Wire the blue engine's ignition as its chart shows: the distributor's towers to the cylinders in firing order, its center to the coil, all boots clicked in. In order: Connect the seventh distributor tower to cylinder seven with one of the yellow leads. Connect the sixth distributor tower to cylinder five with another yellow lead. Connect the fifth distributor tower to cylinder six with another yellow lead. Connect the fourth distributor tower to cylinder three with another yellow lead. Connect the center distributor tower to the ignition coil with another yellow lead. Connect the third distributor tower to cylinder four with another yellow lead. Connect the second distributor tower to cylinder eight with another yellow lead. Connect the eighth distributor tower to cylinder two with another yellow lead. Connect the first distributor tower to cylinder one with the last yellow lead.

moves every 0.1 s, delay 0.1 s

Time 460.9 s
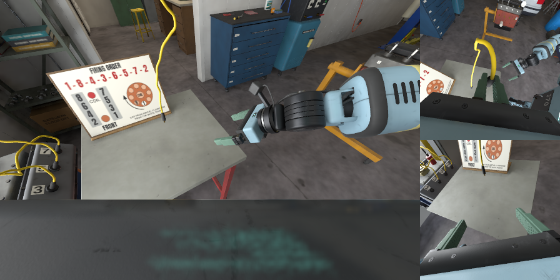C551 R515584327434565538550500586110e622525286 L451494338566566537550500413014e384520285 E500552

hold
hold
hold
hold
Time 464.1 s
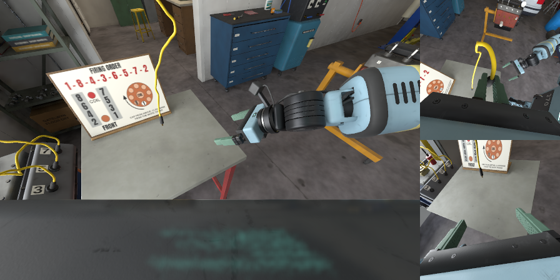C551 R515584327434565538550500586110e622525286 L451494338566566537550500413014e384520285 E500552

hold
hold
hold
hold
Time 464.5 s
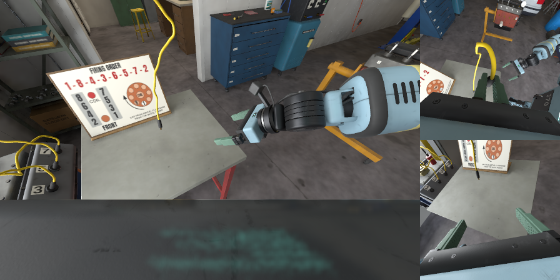C551 R515584327434565538550500586110e622525286 L451494338566566537550500413014e384520285 E500552

hold
hold
hold
hold
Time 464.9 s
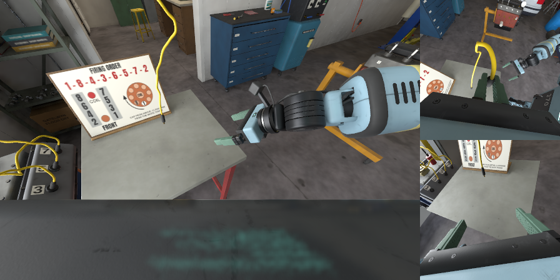C551 R515584327434565538550500586110e622525286 L451494338566566537550500413014e384520285 E500552

hold
hold
hold
hold
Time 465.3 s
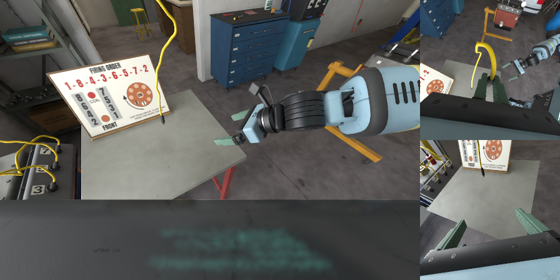C551 R515584327434565538550500586110e622525286 L451494338566566537550500413014e384520285 E500552

hold
hold
hold
hold
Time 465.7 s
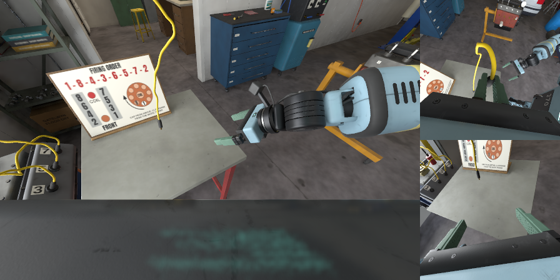C551 R515584327434565538550500586110e622525286 L451494338566566537550500413014e384520285 E500552

hold
hold
hold
hold
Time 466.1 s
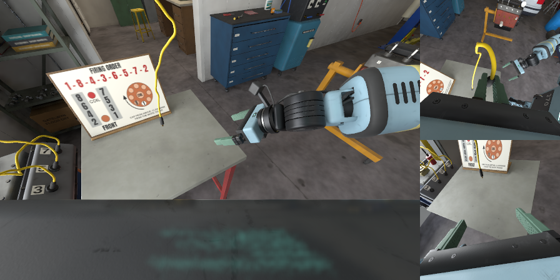C551 R515584327434565538550500586110e622525286 L451494338566566537550500413014e384520285 E500552

hold
R497501501 L501499499
R492503503500502500500 L503499499
R486506505500503500500 L505500498
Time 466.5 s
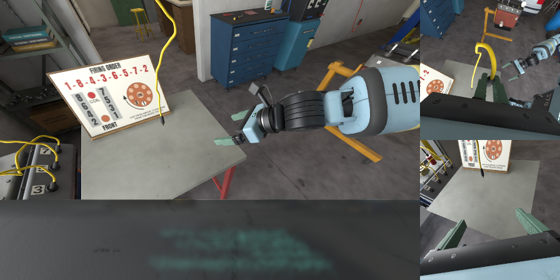C551 R515584327434565538550500586110e622525286 L451494338566566537550500413014e384520285 E500552

R481509507500504500500 L507500498
R478510509500505500500 L508500497
R478510509500505501500 L509500497
R477510508500505501500 L509500497
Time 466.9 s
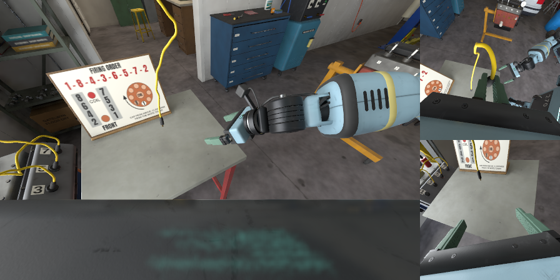C551 R507587330437565542555500583110e615530293 L454494337565566537550500413014e384520285 E500552

R478510509500505500500 L509499496
R477510509501505500500e474510516 L509499496
R477510509501505500500e474510514 L508500496
R478511509500504500500e475512513 L508500497
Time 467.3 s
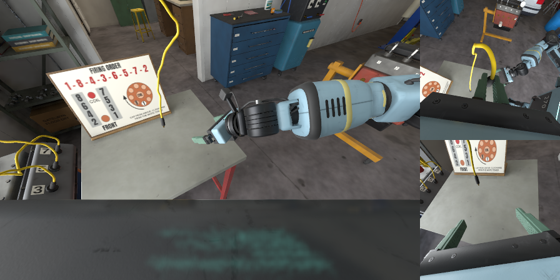C551 R497592334439564547561500579110e605536301 L458494336565566538550500413014e385519286 E500552

R478510509500504500500e475512512 L509500497
R478511508500505500500e474512511 L509501497
R477509509500505500500 L509499496501500499500
R477511510500504500500 L507499496
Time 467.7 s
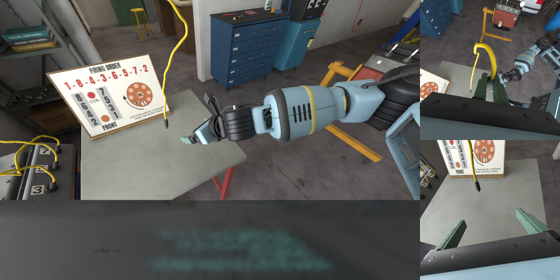C551 R487596338443564551566500575110e593541306 L461494334565566537550500413014e386519287 E500552

R477512511500504500500 L506500498
R477513516 L504500499
R478513519500501500463 L502500499
R479513520
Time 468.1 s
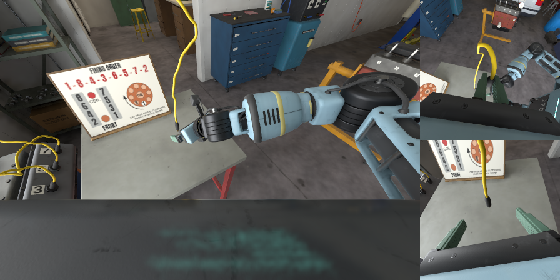C551 R477601343446565554570500571110e582546309 L464494333566565538550500413014e387519288 E500552

R480512519e476506503
R484510515e480504502
R489505511e486503501
R494503507e492502500
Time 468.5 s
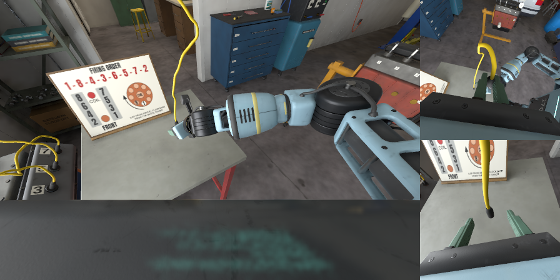C551 R469606351446565554571500571073e572549310 L464494333566565538550500413014e387519287 E500552

R497501504e495501500 L501500500
R498501502e497501500
Re499500500
hold
